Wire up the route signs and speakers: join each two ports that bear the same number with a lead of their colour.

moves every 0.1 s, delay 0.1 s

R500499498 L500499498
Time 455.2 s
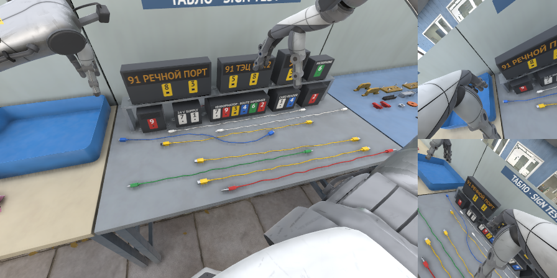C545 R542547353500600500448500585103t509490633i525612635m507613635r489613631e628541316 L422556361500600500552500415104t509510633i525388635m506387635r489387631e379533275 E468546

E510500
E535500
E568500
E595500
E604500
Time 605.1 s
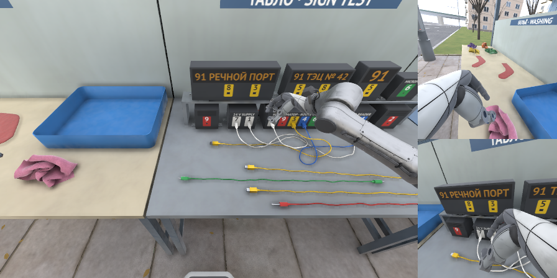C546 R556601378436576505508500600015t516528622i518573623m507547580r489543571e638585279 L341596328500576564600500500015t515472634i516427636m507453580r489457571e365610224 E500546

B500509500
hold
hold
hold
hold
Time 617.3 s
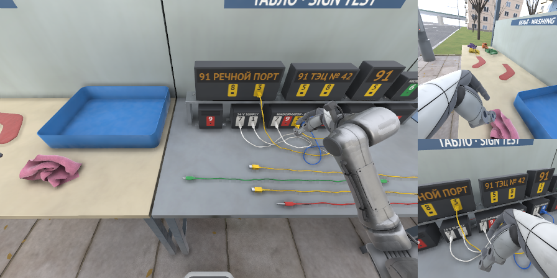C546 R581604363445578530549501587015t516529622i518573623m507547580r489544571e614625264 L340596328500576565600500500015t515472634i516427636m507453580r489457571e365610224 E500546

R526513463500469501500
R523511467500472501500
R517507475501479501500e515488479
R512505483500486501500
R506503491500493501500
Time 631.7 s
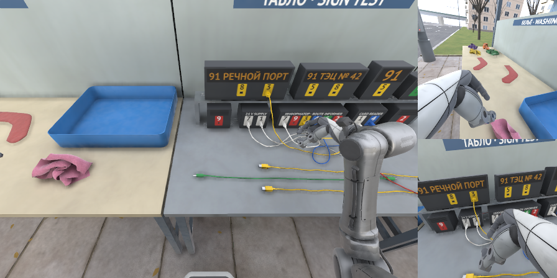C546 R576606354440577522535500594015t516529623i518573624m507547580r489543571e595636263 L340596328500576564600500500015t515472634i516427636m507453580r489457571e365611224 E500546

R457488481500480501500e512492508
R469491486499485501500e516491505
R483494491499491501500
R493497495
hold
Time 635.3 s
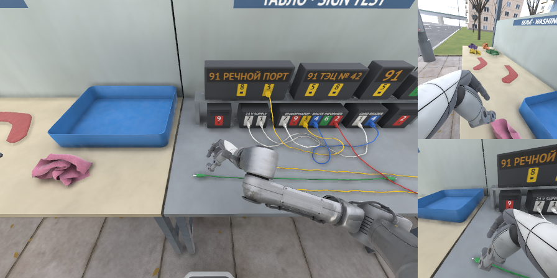C546 R499629345436576502503500600013t516530623i518572624m507547580r489543571e609618283 L340596328500576565600500500015t515472634i516427636m507453580r489457571e365610224 E500546

R499524498
R500512498
hold
hold
hold
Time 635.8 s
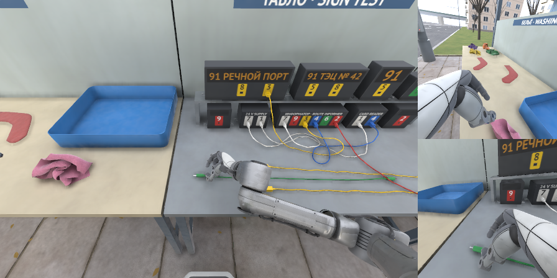C546 R499642344435576502503500600013t516530623i518572624m507547580r489543571e607623277 L340596328500576565600500500015t515472634i516427636m507453580r489457571e365611224 E500546

R495506500
R489513500
R487517500
R489517499500500500500
R493516499
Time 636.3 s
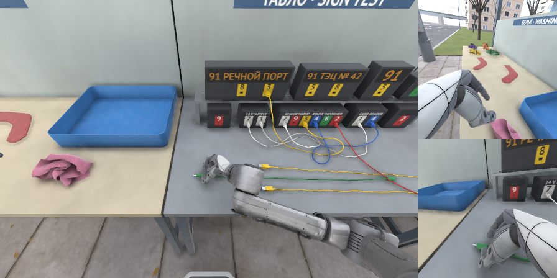C546 R494647345436576502503500600013t516530623i518572624m507547580r489543571e603626276 L341596328500576564600500500015t515472634i516427636m507453580r489457571e365611224 E500546

R496513499
R499507499
R500503499
Rt500501500i500498500
Rt501504500i501495500
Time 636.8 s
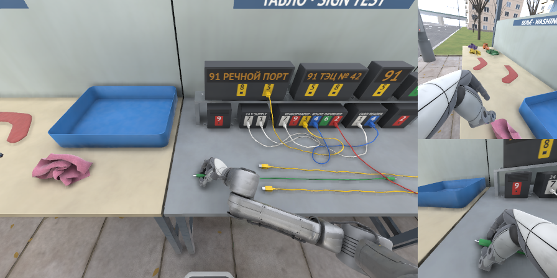C546 R492651345435576502503500600013t516530622i518572624m507547580r489543571e600629275 L341596329500576565600500500015t515472634i516427636m507453580r489457571e365611224 E500546

hold
Ri501495500
Rt500503501i500495500
Rt500503501i500495500
Rt500503501i500495500
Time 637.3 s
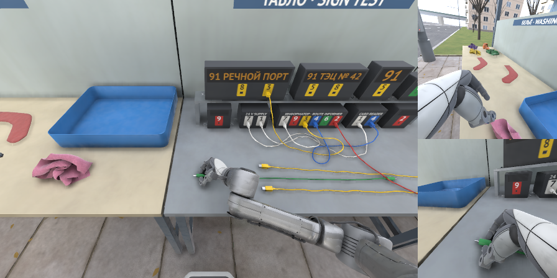C546 R492651345435576502503500600005t517534622i519565624m507547580r489543571e600629275 L341596329500576565600500500015t515472634i516427636m507453580r489457571e365611224 E500546

Rt501504500i501495500
Rt500501500i500499499
Rt501509497i502491495m500500499r500500499
Rt502518494i503483490m500500497r500500497
Rt502523491i504478487m500500496
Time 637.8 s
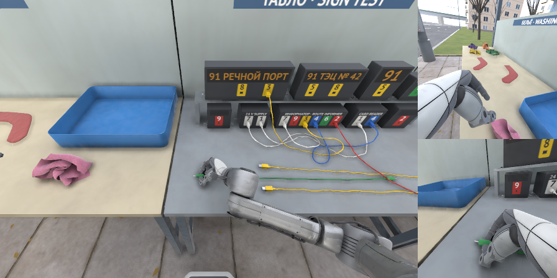C546 R492652345436576502503500600002t517536621i520561623m507547579r489543570e600629275 L341596329500576565600500500015t515472634i516427636m507453580r489457571e365611224 E500546

Rt502522492r500500497
Rt502522491m500500497r500500497
Rt502522491m500500497r500500497
Rt502522491m500500497r500500497
Rt502522491m500500497r500501497
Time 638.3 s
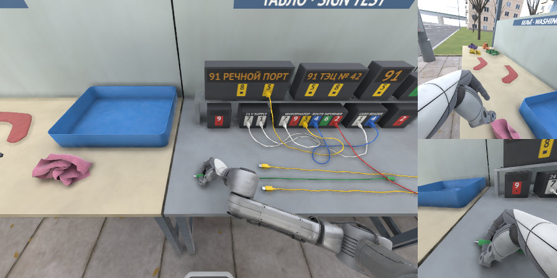C546 R492652345436576502503500600000t517537621i520559622m507547574r489543565e600629274 L341596329500576565600500500015t515472634i516427636m507453580r489457571e365611224 E500546

R501499500t502522491m500500497r500501497e502498504
R501490500t502522491m500500497r500501497
R502479499t502522491m500501497r500501498
R504468500500501500500t501517494i502485492r500501498
R509465501500502500500t501511497i501490495m500501498r500501498
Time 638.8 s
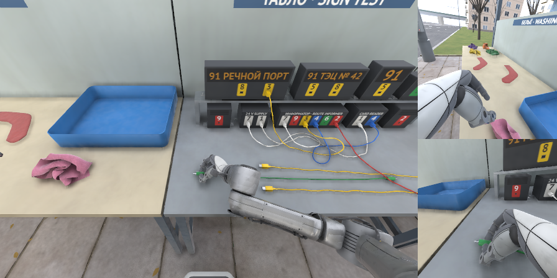C546 R492646344436576502503500600000t517537621i520560623m507548569r489545561e601627276 L341596328500576564600500500015t515472634i516427636m507453580r489457571e365610224 E500546

R522473505500506501500t501510497m500501498r500501499e513489505
R536486509499510501500t500510497i501491496m500501499
R549495513498514502500t501510497r500501500
R557498515498517502500t501511496i502490494e525495477
R561499516498518502500t501513495i503487493e525493477
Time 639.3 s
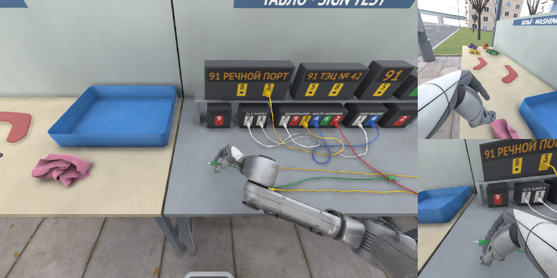C546 R509637350435575512520502598002t517536622i519560624m507549567r489547560e609623275 L341596328500576565600500500015t515472634i516427636m507453580r489457571e365610224 E500546

R561499517499518501500t501516494i503485491e523493478
R561499518499518501500t502518493i503483490e520494480
R561499518498518501500t501520492i501482489e518493482
R562499517498518502500t502522491i502480487e516493484
R561499517498519502500t502522491e514493486
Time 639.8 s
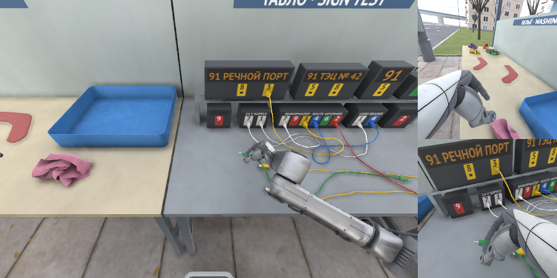C546 R542636360440574529550507586001t517537622i520560623m507549567r489547560e621619264 L340596328500576565600500500015t515472634i516427636m507453580r489457571e365611224 E500546

R561499517499519501500t502522491e512493489
R561499517499519501500t502522491e510493491
R561499517498519501500t502522491e508493494
R561499518498519501500t502521491e507493497
R560499518498518501500t502521491e506494500
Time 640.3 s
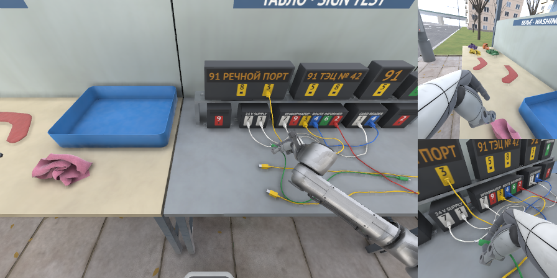C546 R574636370450574546576512564001t518537622i519560623m507549567r489547560e627615258 L340596328500576565600500500015t515472634i516427636m507453580r489457571e365611224 E500546

R559499518498518501500t501521491e504495503
R560498518498519501500t501522491e503495506
R560498518499519501500t501522491e502494509
R560498518499519501500t501521491e501494511
R560498518498519502500t501521491e499494515
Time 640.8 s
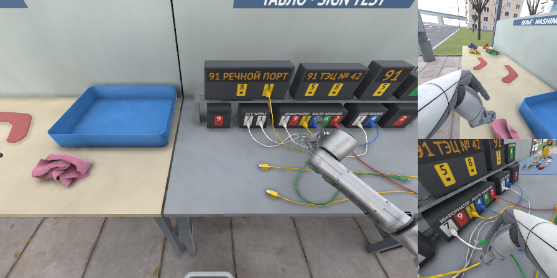C546 R607635380465574557592516536001t518537622i519560623m507549567r489547560e630611259 L340596328500576565600500500015t515472634i516427636m507453580r489457571e365611224 E500546

R559499518498518502500t501521491e498494518
R559499518498518501500t501522491e497493521
R557499518498518501500t501522491e496492525
R553499518498517501500t501521491e494492527
R540503519499513500500t501521491e491494527
